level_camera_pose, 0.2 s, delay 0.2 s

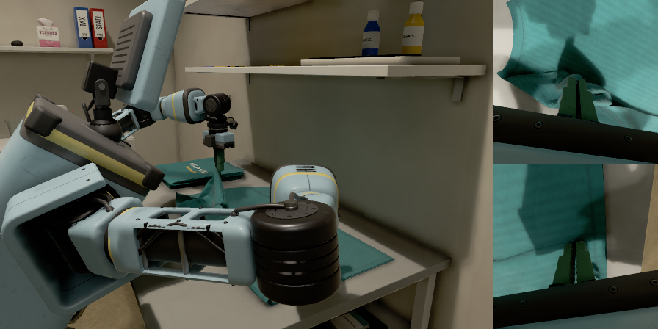R 102 435 655, 0 100 0, 51 0 -86, 5. L -92 320 1105, 1 100 0, 67 -1 -74, 3. Base. Camera 1236, 0 27 96, 100 0 0
R526609414500600500551500414005 L477580526501600500567499426003 B500500500

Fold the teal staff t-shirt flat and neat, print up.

R523603411498600499551501414005 L470573523502600495562495422004
